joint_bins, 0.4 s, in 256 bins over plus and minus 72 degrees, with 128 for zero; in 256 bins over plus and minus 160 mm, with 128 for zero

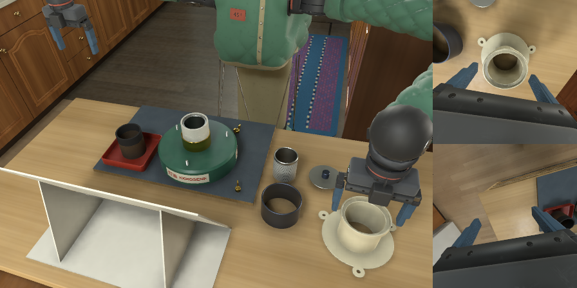R joints 124 66 -105 114 -71 99 -133, 652 -386 225, 0 0 -100, 0 100 0, 110. L joints 103 51 -100 77 -82 92 -154, 909 453 96, 0 0 -100, 0 100 0, 110. Torso joints 514. Camera 1367 336 663, -67 -29 -68, -34 94 -6

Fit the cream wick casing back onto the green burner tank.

128 128 128 128 128 128 128 255 126 128 128 129 127 126 128 255 128
